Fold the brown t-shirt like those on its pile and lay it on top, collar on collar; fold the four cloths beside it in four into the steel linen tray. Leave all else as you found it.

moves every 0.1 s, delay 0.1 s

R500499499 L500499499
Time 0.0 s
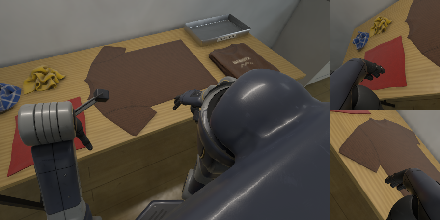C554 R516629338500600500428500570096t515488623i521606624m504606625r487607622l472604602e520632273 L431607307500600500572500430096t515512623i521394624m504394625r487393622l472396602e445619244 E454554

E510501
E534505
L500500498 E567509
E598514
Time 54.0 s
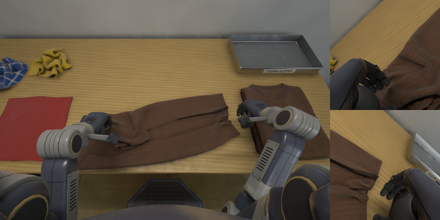C560 R571638318500600500500500600035t515522624i521572626m504573626r487573622l473575609e543630237 L437638306500600500499500400036t515479624i521428625m504427626r488427622l472426609e440623213 E500560

R517493492 L456494497
R517494491 L455495497
R518495490 L453496496
R518495491 L452496496
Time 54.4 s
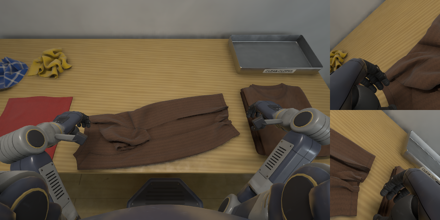C560 R579636315500600500500500600035t515522624i521572626m504573626r487573622l473575609e544630241 L417635305500600500499500400036t515479624i521428625m504427626r488427622l472426609e446628226 E500560

R518496490 L451497496
R516497490 L454498496
R515498491 L459499495
R512499492 L467499496
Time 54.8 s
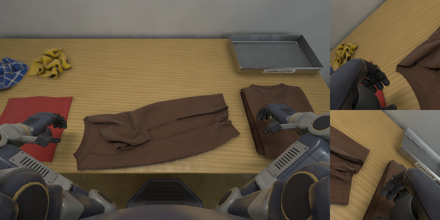C560 R586635311500600500500500600035t515522624i521572626m504573626r487573622l473575609e545630245 L397635304501600500499500400036t515479624i521428625m504427626r488427622l472426609e445630249 E500560

R508499494 L476499496
R504500496 L488499497
R502500498 L496499499
hold
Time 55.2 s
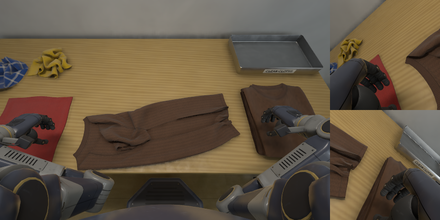C560 R588634309500600500500500600035t515522624i521572626m504573626r487573622l473575609e545630246 L391634303500600500499500400036t515479624i521428625m504427626r488427622l472426609e443629258 E500560

hold
R496500503t500504500i500496500m500496500r500496500l500497500 L508500499m500501500r500502500l500502500
R492500507t500508499i500495499m500497499l500496500 L516500499t500494499i500502499m500502499
R489500512t500503500i500497500m500496500l500498500 L525500499t500498500i500502500m500502500
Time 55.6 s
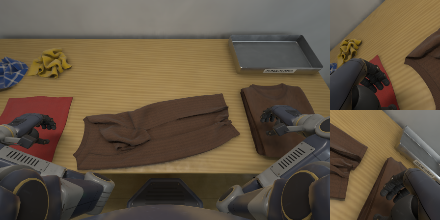C560 R587635311500600500500500600029t515525624i521569625m504570625r487570622l473572609e545630246 L394634303500600500499500400035t515478624i521428625m504428625r488428622l472427609e444630254 E500560

R486501516t500509498i500495499m500497499l500498500 L532501498t500494499i500503500m500502499
R483502519t500498500i500501500m499500500l500499500 L538502497t501489498i500506499m500503499
R481503520i500501500m499500500 L541503497t500499500i500501500m500501500
R480503522t500495501 L542504497t500505501i500498500
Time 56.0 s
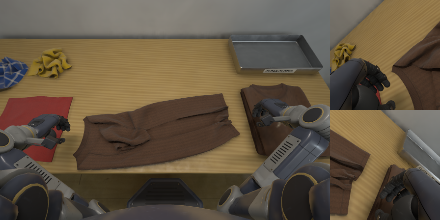C560 R580636319500600499501501600026t515527624i521568625m504569625r487569622l472571609e546630246 L409635303499600499499499400022t516469623i521433624m504431624r488429622l472427609e446629230 E500560

R481504523 L541504497i500497501m500499501
R481505523 L541505497
R481506522m501500500 L541507496
R482508522 L540509495
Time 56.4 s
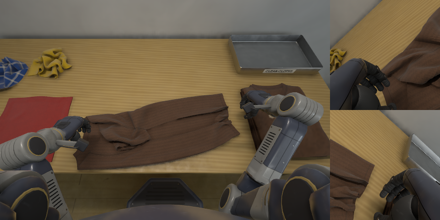C560 R571638330500600499500501600028t515525624i521568625m504568625r487569622l472571609e547630248 L427638301500600499499499400032t515476624i521430625m504430625r488429622l472427609e444621210 E500560

R482511522 L539511494
R483512521 L537512493
R486512519 L533512493
R489510514 L525510494
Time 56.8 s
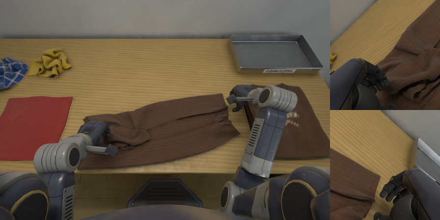C560 R564643339500600499500501600028t515525624i521568625m504568625r487569622l472571609e547630250 L443643299500600500499500400032t515477624i521430625m504430625r488429622l472427609e440614199 E500560

R492507509 L517507495
R496503505 L509504497
hold
hold
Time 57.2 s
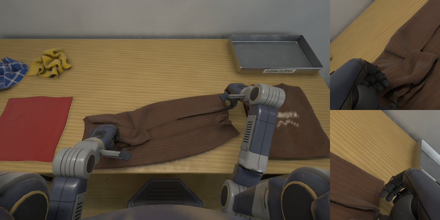C560 R562645342500600500500500600028t515525624i521568625m504568625r487569622l472571609e547630251 L448645298500600500499500400032t515477624i521430625m504430625r488429622l472427609e439612197 E500560

hold
R500503499 L501503497t500497500i500501500m500501500r500503500l500503500
R499507500 L502506495t501489498i500506499m500503499
R499511500 L503510494t500496500i500502500m500501500
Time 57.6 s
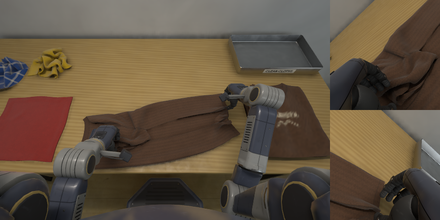C560 R562647342500600500500500600028t515525624i521568625m504568625r487569622l472571609e547630250 L449646297500600500499500400027t515473624i521432625m504431625r488431622l472430609e439611196 E500560

R499514500 L503514494t501489497i500506499m500504499r500506500l500505500
R500516499 L502516496t499500500i500501500m500501500
R500516499 L501515498t499504501i500499500r500499500l501499500
R500513499 L500512499
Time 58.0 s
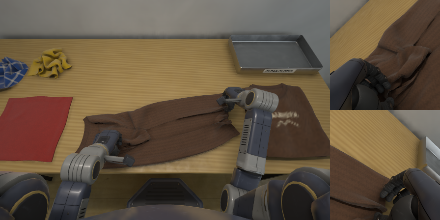C560 R562654343500600500500500600028t515525624i521568625m504568625r487569622l472571609e547630247 L450653296500600500499500400020t515469623i521435625m504433625r488436622l472433609e439609193 E500560

R500509499 L500508499t500505501
R500504499 L500504499l500499500
R500501499
hold
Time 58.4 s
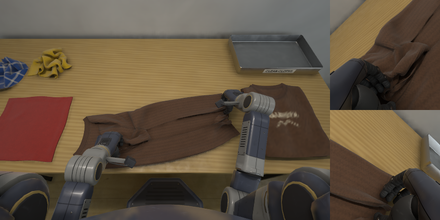C560 R562656343500600500500500600028t515525624i521568625m504568625r487569622l472571609e547630246 L450655296500600500499500400026t515473624i521433625m504433625r488432622l473430609e439608193 E500560

hold
Rt500505500i500496500m500495500r500495500l500495500 Lt500496500i500504500m500504500r500506500l500505500
hold
Ri500496500r500495500l500495500 Lt500496500m500504500r500506500l500505500
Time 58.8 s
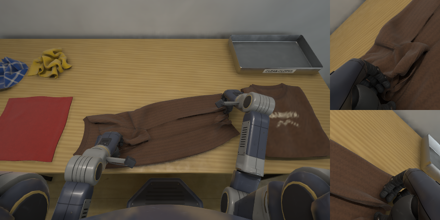C560 R562656343500600500500500600022t515528624i521565625m504565625r487565622l472567609e547630246 L450655296500600500499500400020t515471624i521436625m504436625r488436622l473434609e439608193 E500560

Rt500504500i500496500m500495500r500495500l500494500 Lt500496500i500504500m500504500r500506500l500505500
Rt500504500i500496500m500495500r500495500l500494500 Li500504500m500504500r500506500l500505500
Ri500495500m500495500r500495500l500494500 Lt500497500i500504500m500504500r500506500l500506500
Rt500504500i500495500m500495500r500494500l500494500 Lt500496500i500504500m500505500r500506500l500506500
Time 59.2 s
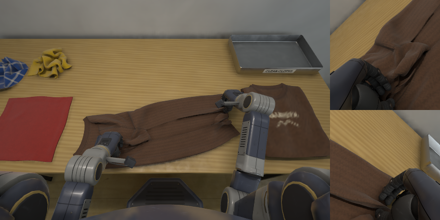C560 R562656343500600500500500600012t515533624i521561625m504560625r487559622l472560609e547630246 L450655296500600500499500400012t515467624i521440625m504440625r488443622l472440609e439608193 E500560

Rt500504500i500495500m500495500r500494500l500494500 Li500504500m500505500r500506500l500506500
Rt500504500i500495500m500495500r500494500l500494500 Lt500496500i500504500m500505500r500506499l500506500
Rt500504500i500495500m500495500r500494500l501494500 Lt500496500i500505500m500505500r500506499l500506500
Rt500504500i500495500m500495500r500494500l501494500 Lt500496500i500505500m500505500l500505500
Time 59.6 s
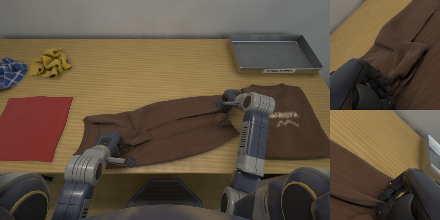C560 R562656343500600500500500600002t515537624i521555626m504554626r487552622l472553610e547630246 L450655296500600500499500400003t515463624i521444625m504446625r487451621l472448610e439608193 E500560

Rt500505500i500494500m500495500r500495500 Lt500495500i500505500m500505500
Rt500505500i500494499m500494500 Lt500495500i500506499m500506500
Rt500507499i500494498 Lt500494500i500507499m501506500
Rt500507499i500496499m500498499 Lt500492499i500507498m501505499
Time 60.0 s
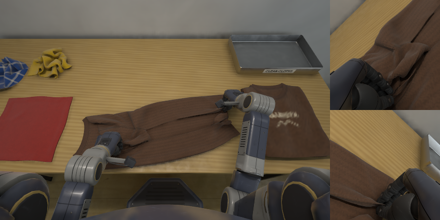C560 R562656343500600500500500600000t515537626i521552626m504549627r487547622l473549610e547630246 L450655296500600500499500400000t515462626i522447626m503450627r488453621l472451610e439608193 E500560

Rt501519493i499490496m500495496 Lt501483494i499510496m501506496
Rt503532485i498482492m500491494 Lt503467485i498517492m501510494
Rt505542476i497475488m501488493 Lt505455475i497524488m501513492
Lm501511494
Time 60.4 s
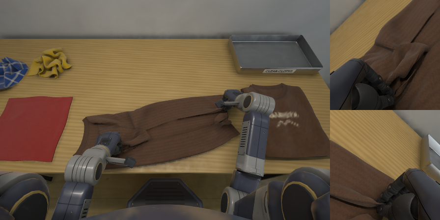C560 R562656343500600500500500600000t514541625i521552626m502548625r487547622l473549610e547630246 L450655296500600500499500400000t514462626i519449626m504453625r488453621l472451610e439608193 E500560

Lt507455476
hold
hold
R500496500 L500496501
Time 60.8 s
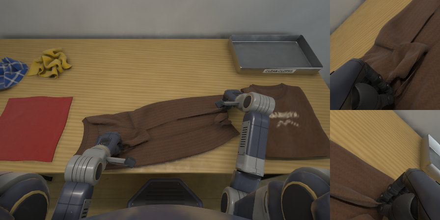C560 R562656343500600500500500600000t515541625i521552626m503549625r487547622l473549610e547630246 L450655296500600500499500400000t515461626i521447626m504455624r488453621l472451610e439608193 E500560

R500493501 L500491503
R500491501t506539478 L500488504
R499491501 L500488504
R500491501 L500489503
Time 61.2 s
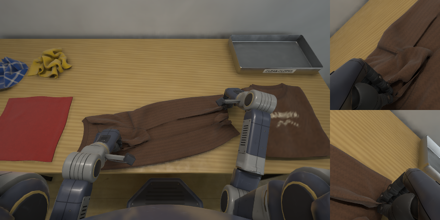C560 R562653343500600500500500600000t515541625i521552626m503549625r487547622l473549610e547630248 L450651297500600500499500400000t514458625i521446627m505460622r488453621l472451610e439611195 E500560

R500491500 L500489503t506460477
R500494500 L500493502i497527487
hold
hold
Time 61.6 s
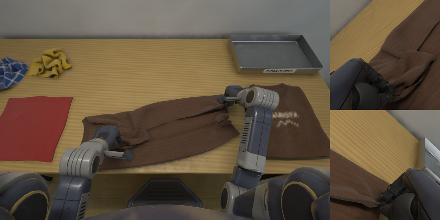C560 R562651344500600500500500600000t515541625i521552626m503549625r487547622l473549610e547630249 L450648298500600500499500400000t515457625i522445627m505460622r488453621l472451610e439612197 E500560

hold
hold
hold
hold
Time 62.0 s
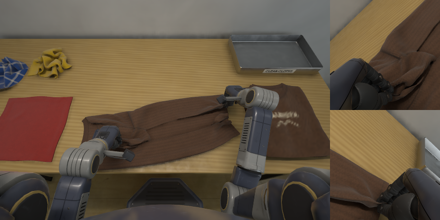C560 R562651344500600500500500600000t515541625i521552626m503549625r487547622l473549610e547630249 L450648298500600500499500400000t515456624i523445627m505460622r488453621l472451610e439612197 E500560

hold
hold
hold
hold
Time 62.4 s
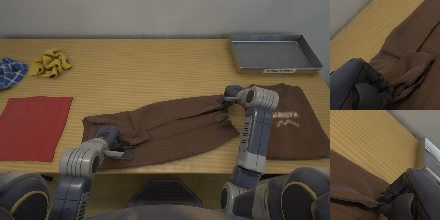C560 R562651344500600500500500600000t515541625i521552626m503549625r487547622l473549610e547630249 L450648298500600500499500400000t515456624i523445627m505460622r488453621l472451610e439612197 E500560

hold
hold
hold
hold
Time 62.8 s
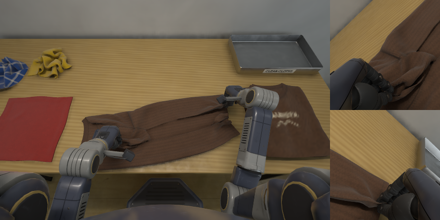C560 R562651344500600500500500600000t515541625i521552626m503549625r487547622l473549610e547630249 L450648298500600500499500400000t515456624i523445627m505460622r488453621l472451610e439612197 E500560

hold
hold
R500498500 L499495502
R500496501 L498489505
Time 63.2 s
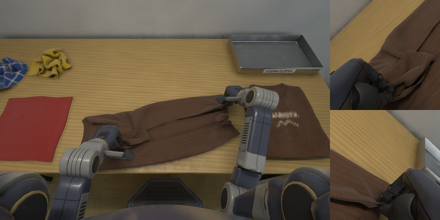C560 R562651344500600500500500600000t515541625i521552626m503549625r487547622l473549610e547630250 L450647299500600500499500400000t515456624i523445627m505460622r488453621l472451610e439613198 E500560

R500495503 L497483509
R500493504 L496480512
R500492505 L496477515
R500491505 L496475517
